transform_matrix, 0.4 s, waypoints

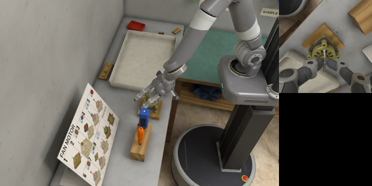R 481 88 168, 21 -21 -95, 81 58 5, 6, tips 0 -16 176, 30 110 167, 0 13 178, -30 110 167. Camera 572 1062 1255, 0 -67 -74, -100 -4 3
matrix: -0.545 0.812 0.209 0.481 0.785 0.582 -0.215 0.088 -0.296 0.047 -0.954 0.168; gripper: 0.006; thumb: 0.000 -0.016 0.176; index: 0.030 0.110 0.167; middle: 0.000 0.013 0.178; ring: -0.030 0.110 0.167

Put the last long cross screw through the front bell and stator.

matrix: -0.542 0.812 0.217 0.479 0.784 0.582 -0.218 0.092 -0.303 0.052 -0.952 0.157; gripper: 0.000; thumb: 0.000 -0.014 0.175; middle: 0.000 0.009 0.177; ring: -0.030 0.111 0.167
